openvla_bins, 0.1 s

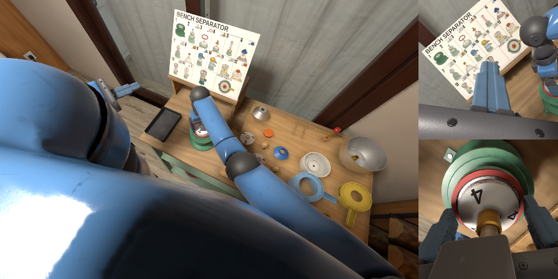R -34 -66 835, 1 45 89, 95 -28 13, 87. L -235 -166 528, 71 -51 49, 39 86 33, 0. Base. Camera 852, 0 -44 -90

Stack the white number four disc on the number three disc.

128 128 128 128 128 128 250 128 128 128 128 128 128 0 128 128 128
